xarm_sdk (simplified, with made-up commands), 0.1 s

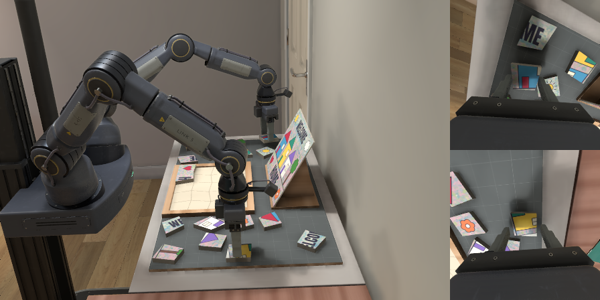R 518 -378 46, 0 0 -100, 0 -100 0, 66. L 642 290 55, 0 0 -100, 29 -96 0, 56. Base. Camera 535 -1330 697, -3 92 -39, 100 1 -6
right.set_servo_cartesian([518.3, -378.2, 45.8, -179.8, -0.2, -0.2])
right.set_gripper_position(512)
left.set_servo_cartesian([641.9, 289.8, 55.4, -180.0, -0.1, 16.7])
left.set_gripper_position(433)
base.move(0.0, 0.0, 0.0)

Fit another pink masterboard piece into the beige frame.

left.set_servo_cartesian([609.0, 260.1, 69.7, -180.0, 0.0, 13.2])
left.set_gripper_position(418)
base.move(0.1, 0.0, 0.0)
